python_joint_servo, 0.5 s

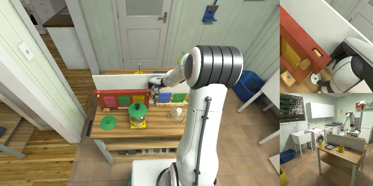R joints 6 27 113 62 25 -92, 653 35 99, -5 9 -99, 94 35 -1, 31, tips 21 30 176, 21 103 178, 9 62 106, -14 57 94, -30 55 85. Torso joints 526. Base. Camera 21 153 827, 67 -3 -74, -4 -100 0
arm.servo_j([0.113, 0.476, 1.970, 1.081, 0.436, -1.614])
arm.gripper.move(0.031)
arm.move_thumb(0.021, 0.030, 0.176)
arm.move_index(0.021, 0.103, 0.178)
arm.move_middle(0.009, 0.062, 0.106)
arm.move_ring(-0.014, 0.057, 0.094)
arm.move_little(-0.030, 0.055, 0.085)
torso.move(0.526)
base.move(0.000, 0.000, 0.000)

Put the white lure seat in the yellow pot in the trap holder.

arm.servo_j([0.112, 0.553, 1.970, 1.297, 0.409, -1.828])
arm.move_thumb(0.021, 0.029, 0.176)
